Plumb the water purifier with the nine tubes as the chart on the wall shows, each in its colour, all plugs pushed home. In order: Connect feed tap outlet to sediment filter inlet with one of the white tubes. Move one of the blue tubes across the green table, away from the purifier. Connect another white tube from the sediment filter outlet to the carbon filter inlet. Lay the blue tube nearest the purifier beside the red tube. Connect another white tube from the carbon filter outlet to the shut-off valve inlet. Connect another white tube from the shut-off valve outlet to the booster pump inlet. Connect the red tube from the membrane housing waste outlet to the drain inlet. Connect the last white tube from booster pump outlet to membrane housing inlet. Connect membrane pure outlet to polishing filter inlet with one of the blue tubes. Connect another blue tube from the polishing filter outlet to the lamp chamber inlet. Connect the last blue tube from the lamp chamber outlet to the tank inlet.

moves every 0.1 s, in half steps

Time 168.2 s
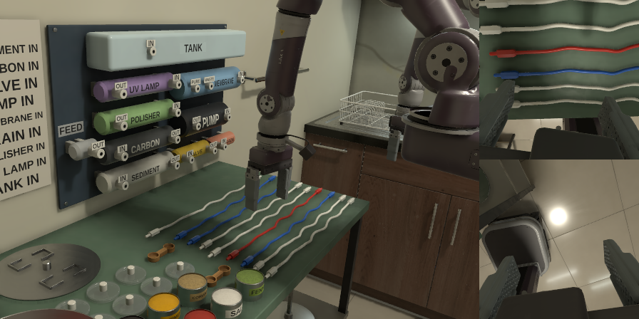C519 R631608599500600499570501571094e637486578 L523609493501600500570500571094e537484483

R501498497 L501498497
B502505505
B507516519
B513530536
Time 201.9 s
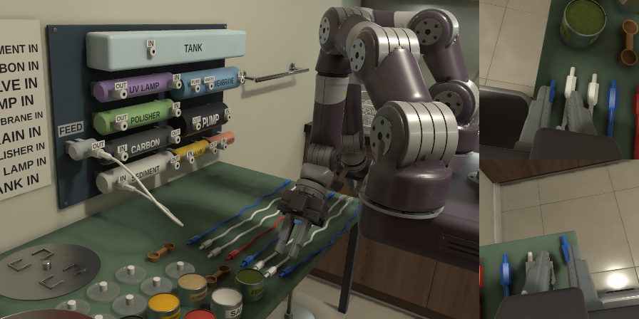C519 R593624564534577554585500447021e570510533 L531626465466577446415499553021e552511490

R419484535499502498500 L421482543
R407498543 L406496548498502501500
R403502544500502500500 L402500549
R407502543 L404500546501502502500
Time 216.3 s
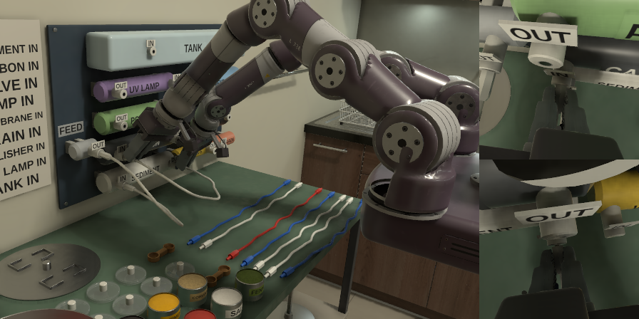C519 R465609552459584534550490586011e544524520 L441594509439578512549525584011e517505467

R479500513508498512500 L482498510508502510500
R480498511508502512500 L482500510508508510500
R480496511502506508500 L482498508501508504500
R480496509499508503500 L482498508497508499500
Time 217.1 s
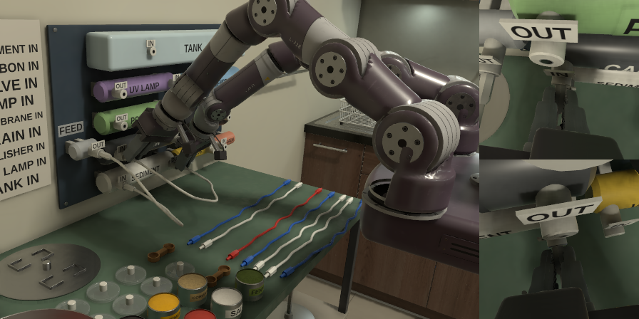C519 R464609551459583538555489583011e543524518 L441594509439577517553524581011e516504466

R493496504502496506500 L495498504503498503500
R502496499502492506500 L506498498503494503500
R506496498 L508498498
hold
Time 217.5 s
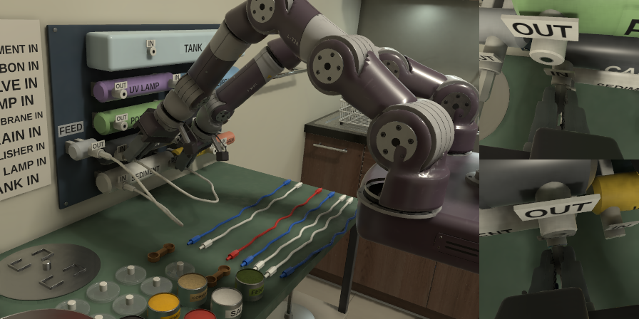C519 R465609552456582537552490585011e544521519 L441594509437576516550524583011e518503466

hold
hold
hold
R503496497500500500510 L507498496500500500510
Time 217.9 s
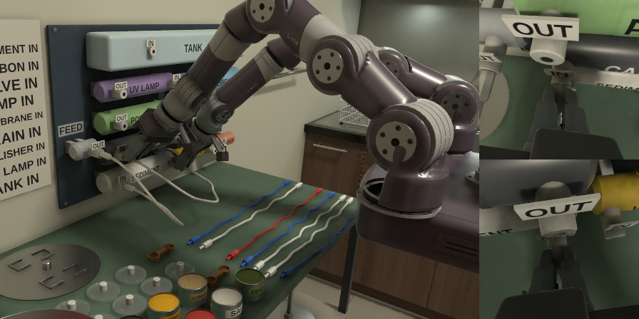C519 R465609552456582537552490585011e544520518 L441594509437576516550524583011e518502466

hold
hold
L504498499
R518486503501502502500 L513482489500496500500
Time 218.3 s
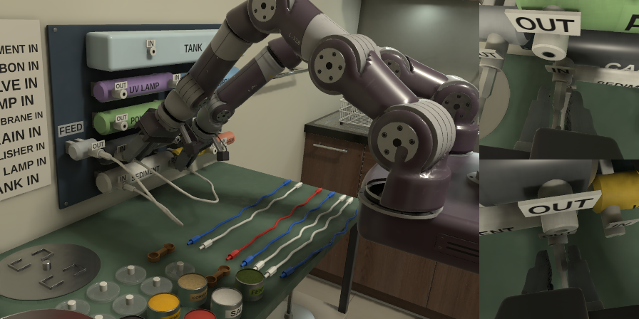C519 R465609551456582537552490585021e544520518 L442594508437576516550524583021e518502466

R546462506501510502500 L534448470501486497500
R568454520501518502500 L545432452503478497500
R577474542501526502500 L538438437504468499500
R572496560499532503500 L527458434506462498500
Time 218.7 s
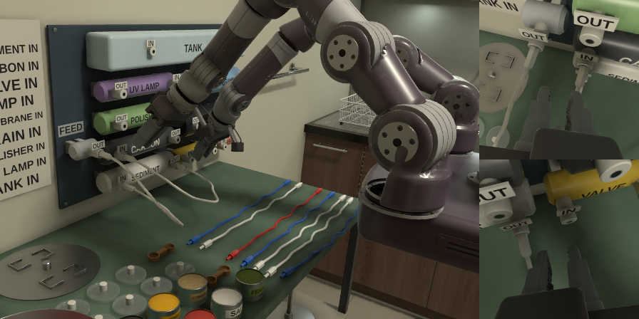C519 R477603555460581542562490578021e549509519 L449582499436576509538521590021e525491461

R564508565499534503500 L523474442506460498500
R560512560501534502500 L532486450506460498500
R559510552503534503500 L550496459506460498500
R557506545503534503500 L565504466506460498500
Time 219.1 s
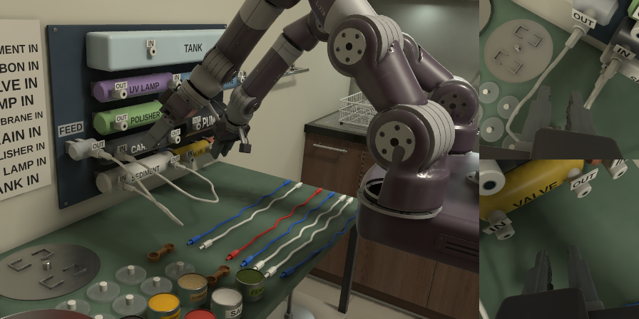C519 R490605570471581551581493558021e552508524 L457579488437577492508516598021e530486458

R556506536501534502500 L576512475504460499500
R553508533501534502500 L582520480504460501500
R550510532501534504500 L583526483504460501500
R552510529503534503500 L584530487506460500500
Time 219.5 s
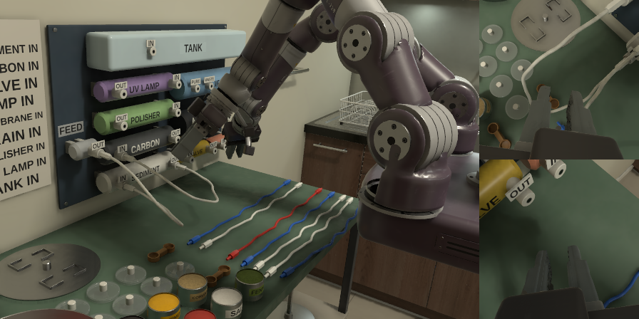C519 R501608577482580557593495536021e553509527 L474583484440577477479512597021e536485462

R552508529503536503500 L584532487506460500500
R551510527503536501500 L580538488504460501500
R552512523503534501500 L571546492504460501500
R549512520503532501500 L558554496504460501500
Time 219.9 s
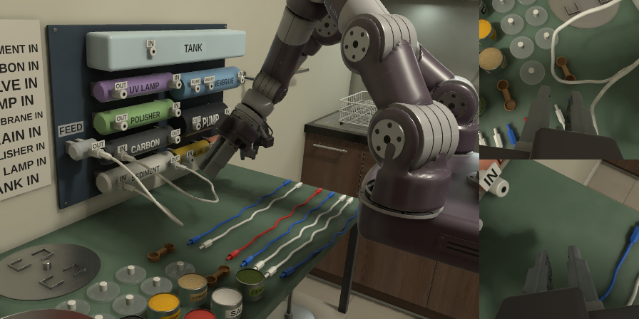C519 R512610583496579561599496511021e553511530 L489591483447577464453508588021e540488469

R546512519503532501500 L544562498505460503500
R541512516503530501500 L530572501505462503500
R540510514503530503500 L520578504505462503500
R542512512503530503500 L510582505505462503500
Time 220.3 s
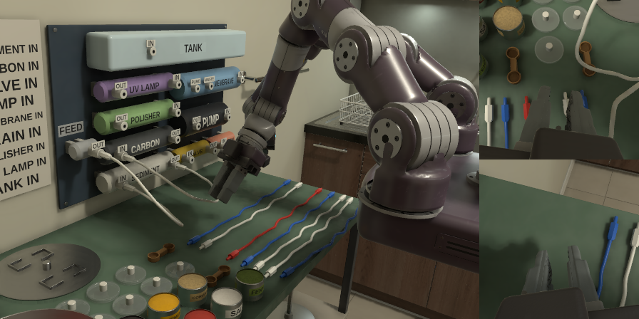C519 R520613587509579561599498489021e553513533 L495607483457577452429504571021e538500480

R545514510503532501500 L503586510506462504500
R552518510503534501500 L490580514504468505500
R561522514503536501500 L475566521503476503500
R568526514503538501500 L461544528503484501500
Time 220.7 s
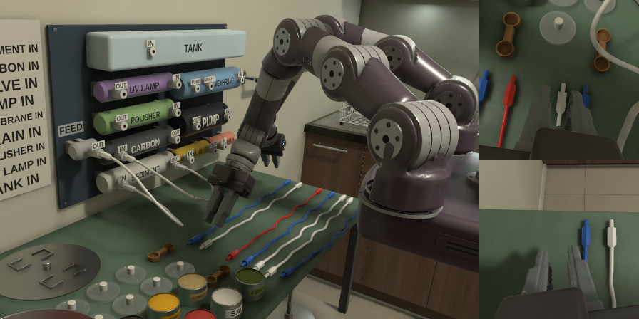C519 R532618590523578558593499464021e553516536 L491623487466576445415501553021e531518487

R571530512504538501500 L447522532503494501500
R557524507504530501500 L452506528
R530510501502516499500 L475500514
hold
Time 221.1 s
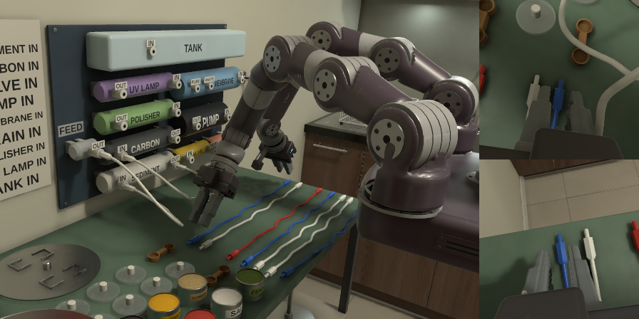C519 R541623592533577554585500447021e554520541 L484625492467576444414501552021e527527488

hold
hold
hold
L499498498
R499496498 L497496497
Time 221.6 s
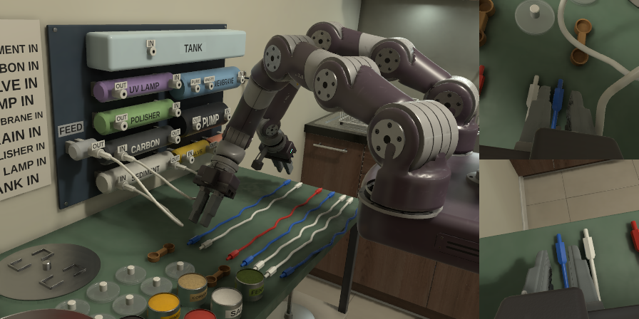C519 R541622591533577554585500448021e554520541 L484625492467577445415501552021e527526488

R499496496
hold
hold
hold
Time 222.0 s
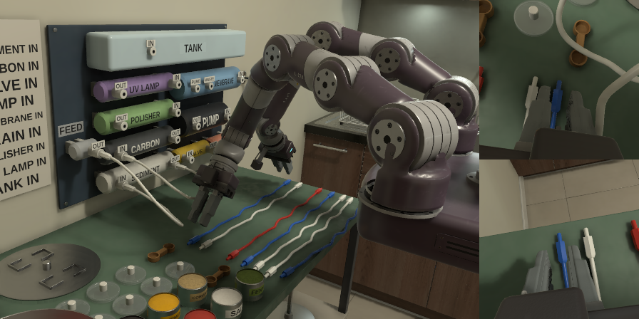C519 R541622591533577554585500448021e554520540 L483625492467577445415500552021e527526488

R509522510 L498518492
R514546518502500499500 L492538488501498502500
R511550515 L494542489
R506538504 L499536496
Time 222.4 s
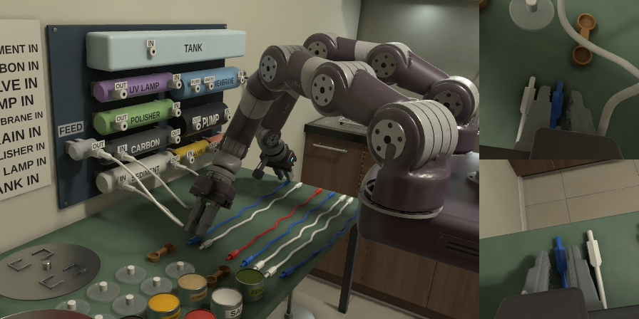C519 R543631594534577554585500447021e553527543 L482632491467576445414500551021e525532488

R504526499 L501526497
R501516497 L501516497
R501506497 L501508497
hold
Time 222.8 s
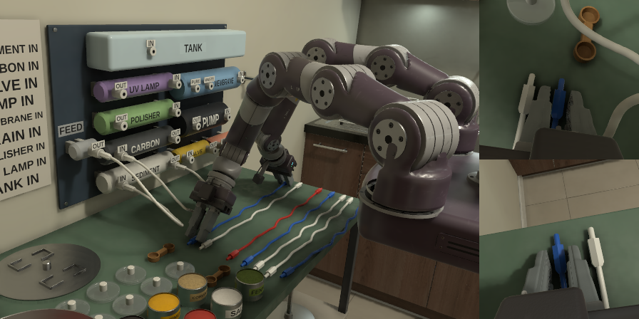C519 R543634594533577555585501448021e553530544 L482634491466576445414500552020e525535489

hold
R501502497500500500479 L501506497502500499479
hold
hold
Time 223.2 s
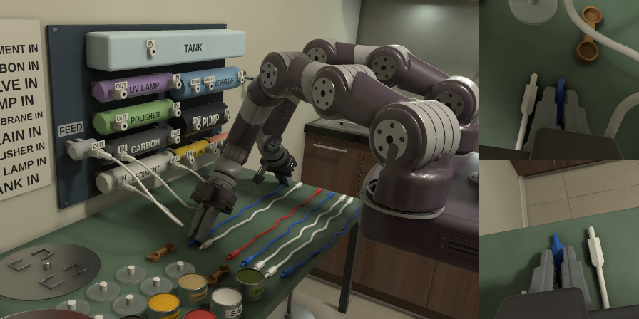C519 R543634594533576555585501448011e553531543 L483635490467576445414500551011e525535488

hold
hold
hold
R498460494 L499462503
R497418490 L500420506
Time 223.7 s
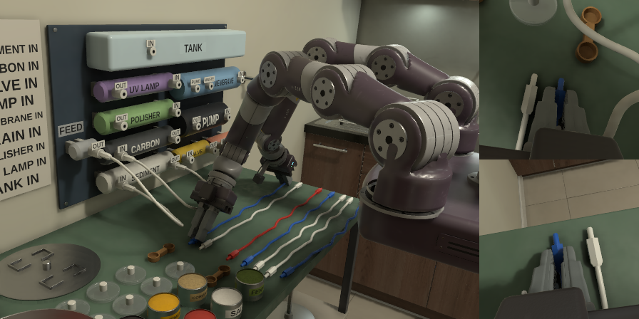C519 R543631594533577555585501448011e553528543 L482632491467576445414500552011e525533488

R499394490 L506396504
R506396485 L514396498
R522416478 L529416486
R541444470 L546444472497500499500
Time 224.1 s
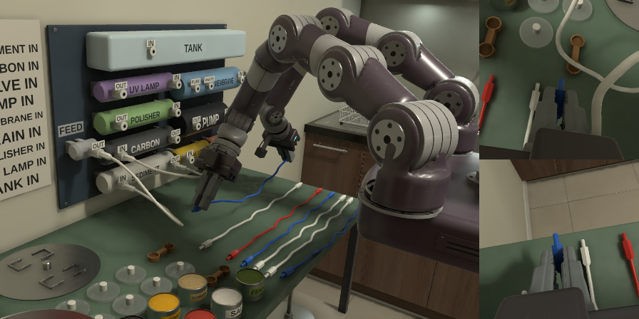C519 R544611591533577555585501448011e558510539 L485613491466577446415499552011e530515485

R561478461 L560480457
R570510456 L566512451499500498500
R556544467 L551546458
R534570482e476546516 L529570472e502518508
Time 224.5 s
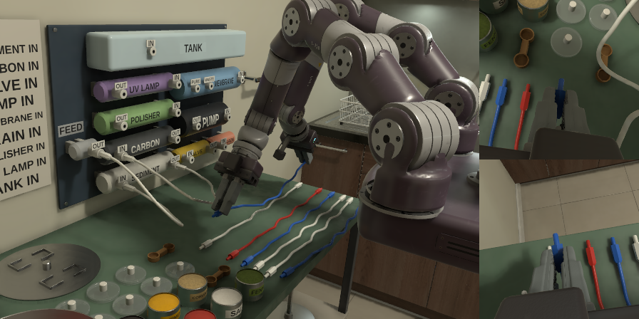C519 R555611584533577555585501448011e561506537 L496612483466577446415499553011e534510484

R515586495 L510586486
R506588500 L500588494
R504566501501498502500 L501568496
R503538497 L503540497
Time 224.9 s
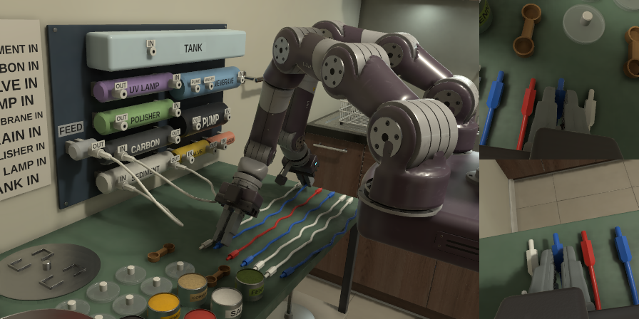C519 R558630584534577554585500447011e555520541 L498631480467576445415500552011e532523488

R503520495 L503520497
R501510497 L503510497
L500504500
L500502500
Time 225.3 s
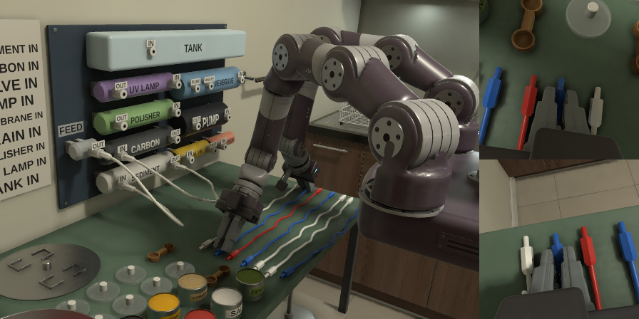C519 R559634583533577555585500447011e555523541 L498634480466576445415500552011e531526489

R499498498
hold
hold
R499498498500500500510 L500502500502500499510
R501498497500500500505 L500502500503500501505
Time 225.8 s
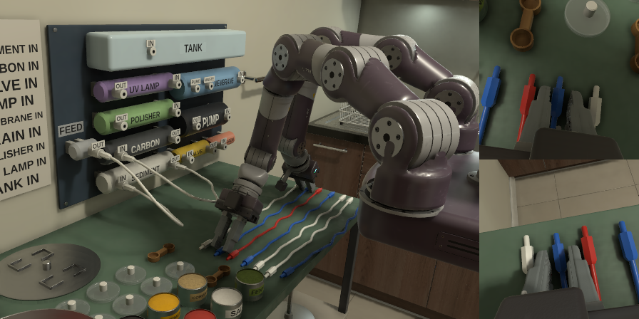C519 R559634583533577555585500447021e555523541 L498634480466577445415500552021e531526489

hold
hold
R499494498500500500505 L499498498500500500505
R497470497 L501474502
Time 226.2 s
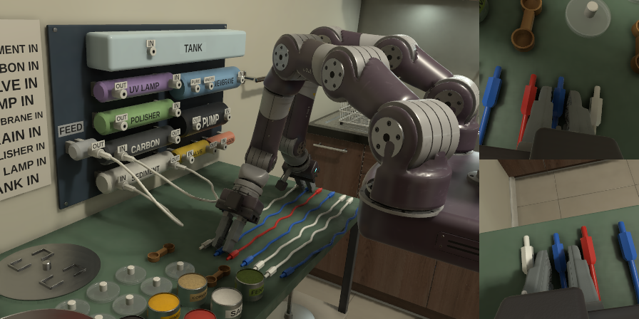C519 R559633583533577555585500448021e555523541 L498634480466576445415500552021e531526489

R492446496 L500448506
R485444499 L493442511
R476458504498502501500 L482456516500502500500
R466476511 L465476528
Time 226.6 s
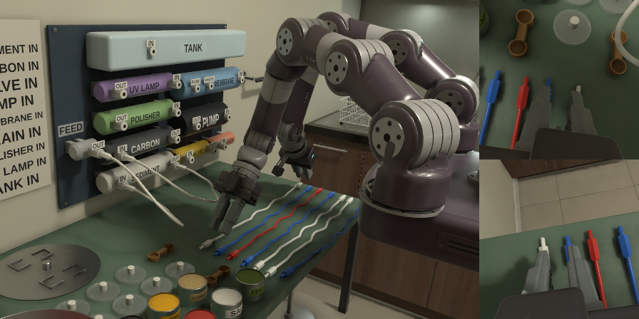C519 R554623584533578554585501447021e556515539 L495624484466577446415499553021e532518487

R461490517498502501500 L457490531
R475498513 L471498520
L491498505
R501498497500500500500
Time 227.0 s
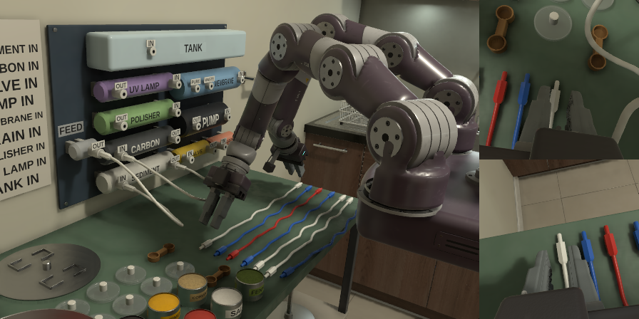C519 R550622586533578553585500447021e556515540 L490623488466577446415500553021e530521487

hold
R501498497 L501500497500502500500
hold
R502502499 L499504498
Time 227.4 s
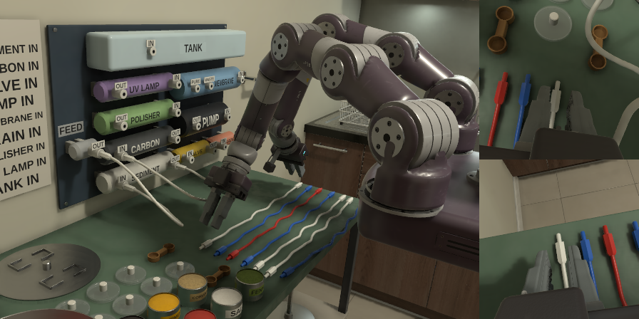C519 R550622586533578553585500447021e556515540 L490623488465577446416500554021e530521487

R507522508502500499500 L498524492
R512544517504500499500 L494544487
R511548513504500499500 L494548489
R506538504 L499540496500500500500
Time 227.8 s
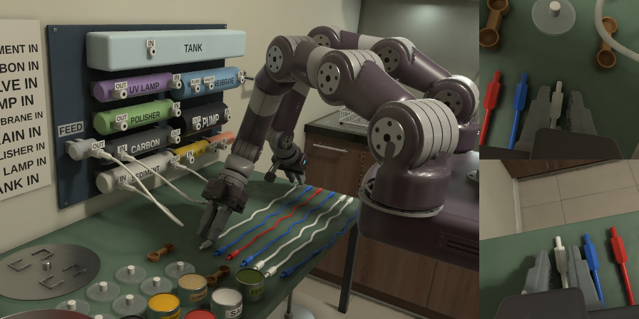C519 R551630589534577554584500446021e554523542 L489631486466577446416500554021e528527488

R501526497 L501528497
R501516497 L501516497
R501506497 L501506497
hold
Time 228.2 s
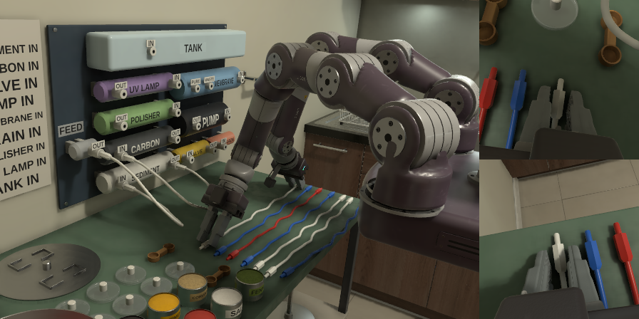C519 R551634589534576555584501447021e554526543 L489634486465576445416500554021e528530489

hold
R501502497499500498479 L501506497500500500479
hold
hold
hold
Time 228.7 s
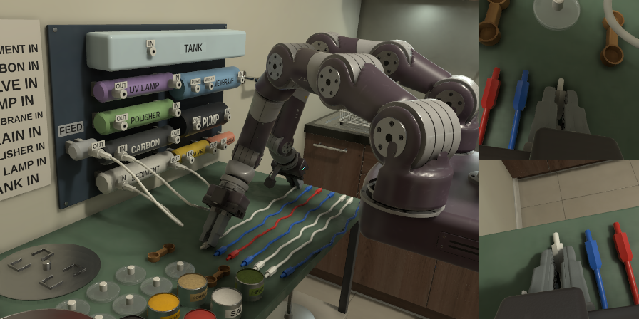C519 R551634589534576555585501447011e553527543 L490634486466576445416501553011e528531489

hold
hold
R504458492498494501500 L502462499503504501500
R508416487497488499500 L510420499503510501500
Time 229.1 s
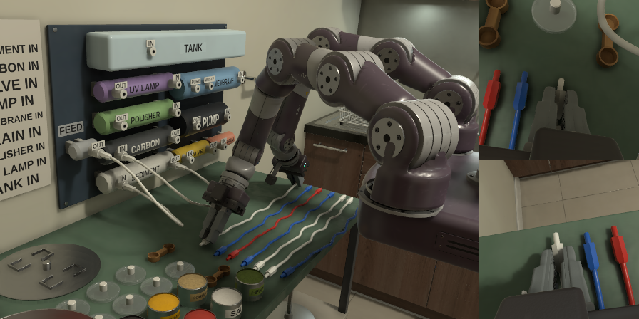C519 R551631589533576555586500448011e554524542 L490632486465576446416500555011e529528488

R517404480499478498500 L527406491502518499500
R525418475499470496500 L537420484500524500500
R522438476499464496500 L533436485498526501500
R510454478498464494500 L524450490498528501500
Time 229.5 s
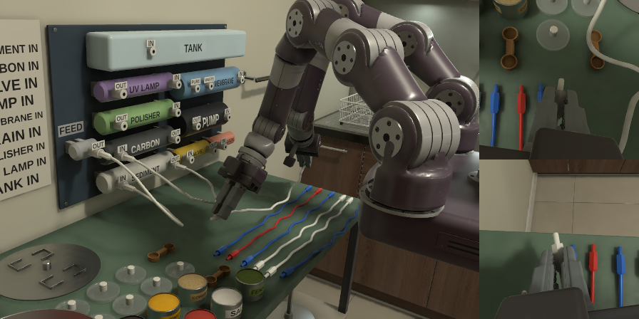C519 R556613583520577561596498470011e561505537 L496614484455577454428499569011e536509484

R487466479498462494500 L510460499498530501500
R466474480499462496500 L498462507498530501500
R450480481501464496500 L485464513500530500500
R437484481501464496500 L476466518500532500500
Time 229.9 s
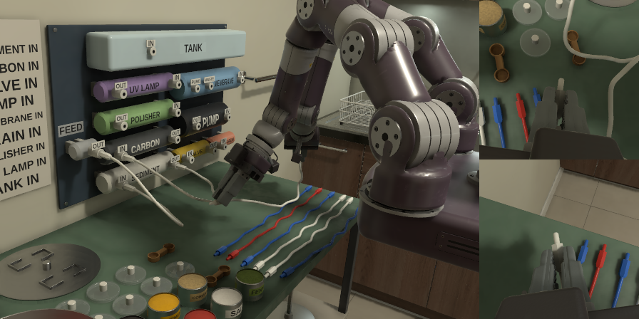C519 R548608580506576564600494497011e563500532 L494607486446577465446500584011e540501480

R429488481501462496500 L471470522500532500500
R425490483499462496500 L470470525500532500500
R425492484499462498500 L470472525501530502500
R425492483501462497500 L468470525501530502500
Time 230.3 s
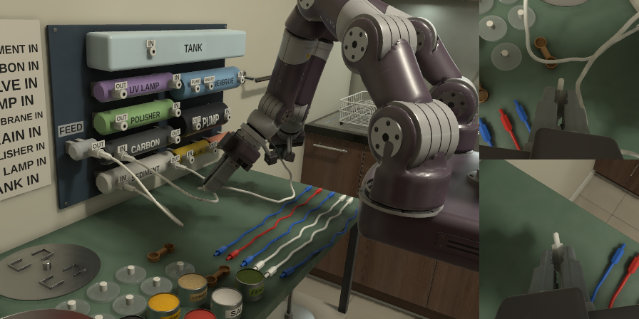C519 R532607576491576564596491525011e561499528 L488601492439577478466500594011e540496476

R425492483501462497500 L469470527501532502500
R425490483501462497500 L469470527500532500500
R423490483501462497500 L469470527500532500500
R422490481501462497500 L467468528501532502500
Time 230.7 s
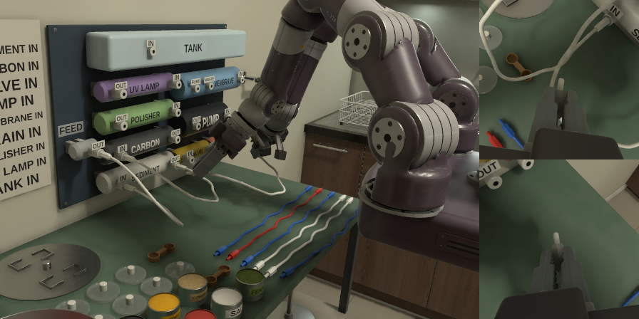C519 R515605573475576560586488550011e559500526 L481595498436577493489500599011e538492472

R422490479501462497500 L467468528501530502500
R422490479501462497500 L467466528501530502500
R422490481501462497500 L467464528501532502500
R422490481501462497500 L467466528500532500500
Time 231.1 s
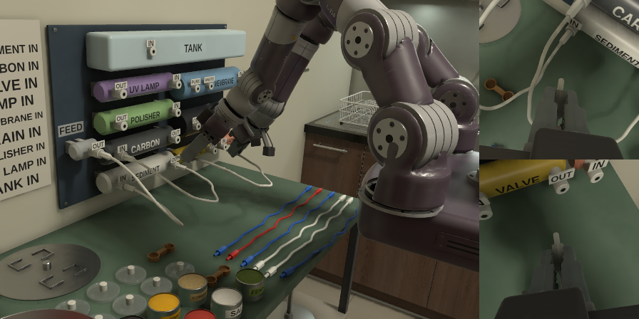C519 R498603569462576553568485572011e557502525 L473589505436576508512500599011e537489467

R424490481501462497500 L469468527500532500500
R431490483502464499500 L471470526500530500500
R456492489502476499500 L482478516501520502500
hold
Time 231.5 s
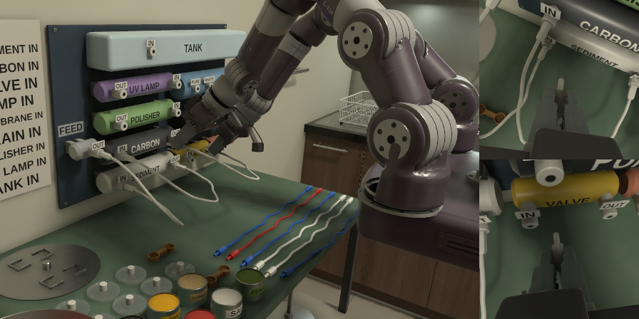C519 R486602566453576545552482584011e555505525 L468584509438576519529501596011e534487464

hold
hold
hold
hold
R504500499 L504500499
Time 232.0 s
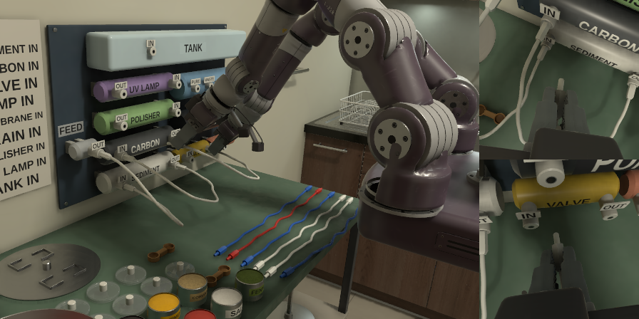C519 R486602566452576545552483584011e555505525 L468584509438576519529500596011e534487464

hold
hold
hold
R489516491501500502500
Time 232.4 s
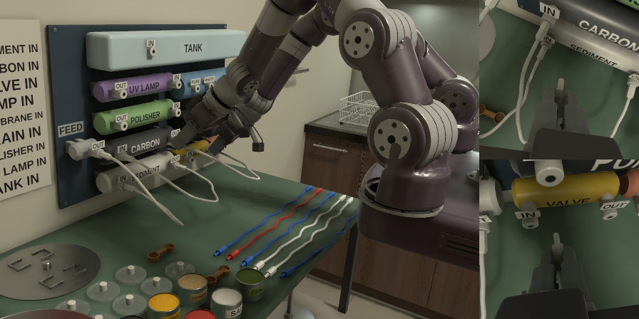C519 R487602566452576545552483584011e555504525 L468584509438576519529500596011e535487464

R474532483
R467536481
R468530485501498502500 L501500497501500497500
R474518492
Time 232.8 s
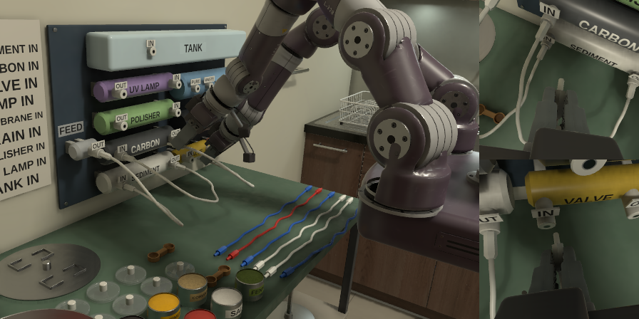C519 R480609563452575545552483584011e550512524 L468584509438577519529500596011e534487464

R481506500 L502498499500500500500
R485500505
R486498509
R483498512
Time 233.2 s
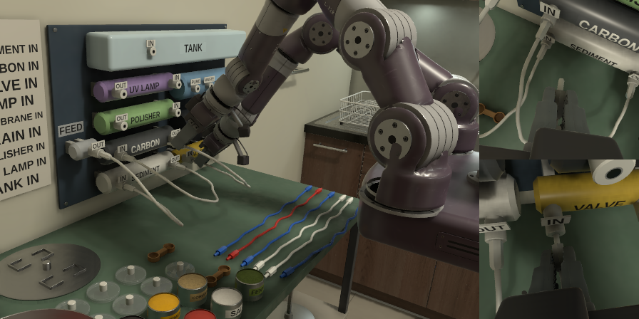C519 R477610564451575545551483584011e548515524 L468584509438577519529500596011e534487464

R478500516500500500500
R476500518499502496500
R471500522499502496500
R471498522503496503500
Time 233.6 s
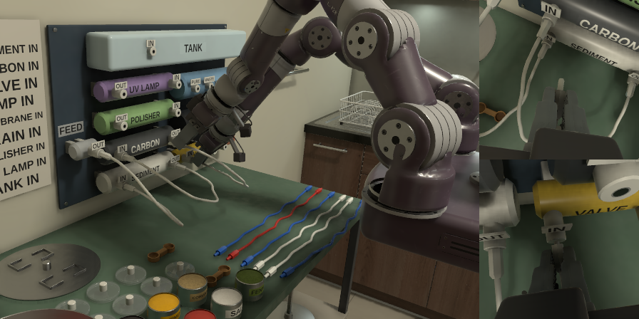C519 R474610565454577544551483584011e547518525 L469584509438576519529500596011e534488464

R475500519505492509500
R478500516506496513500
R478500516506504513500 L497502503
R478498516504508507500
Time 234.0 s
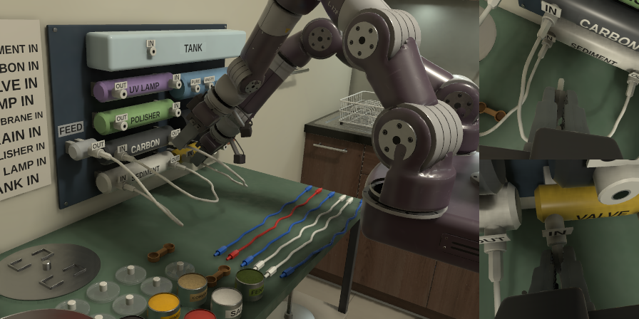C519 R474610565451575544550483585011e547518525 L469583509438576519529500596011e534488464

R477498514502510499500
R477500514500506500500
R477500514
hold
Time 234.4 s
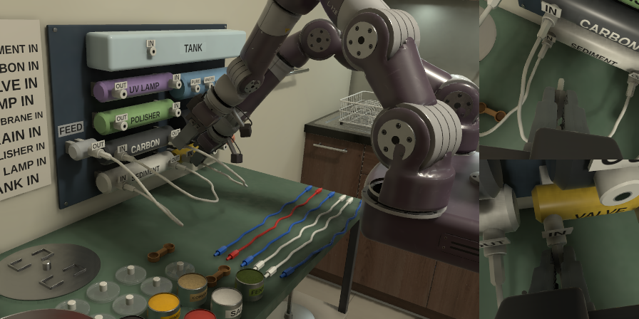C519 R474610565454576546554483582011e546519525 L469583509438576519529500596011e534488464

hold
hold
hold
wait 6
R480500517499498498500
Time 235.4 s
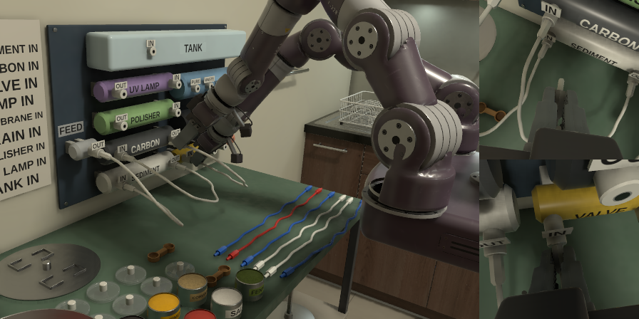C519 R474610565454576546554483582011e546519525 L469584509438576519529500596011e534488464

R480498517496494495500
R479498519501488504500
R479500519509486514500
R478502518510494518500
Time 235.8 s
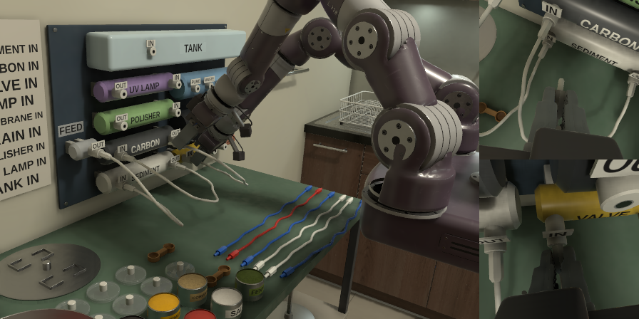C519 R474610565452577542548483586011e547518526 L469583508438576519529500596011e534488464

R478502516510506518500
R477500514504514507500
R478498511499516496500
R478500511497510497500
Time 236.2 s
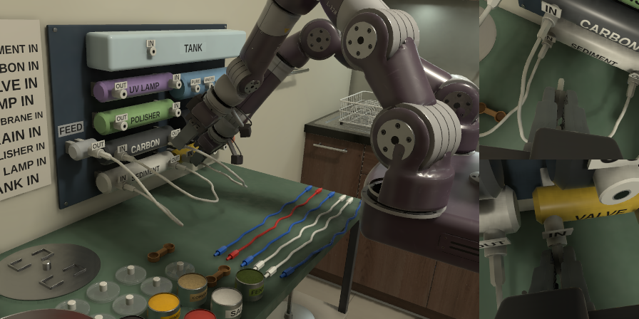C519 R474610565454575547555482582011e546519524 L469584509438576519529500596011e534488464

hold
hold
hold
hold
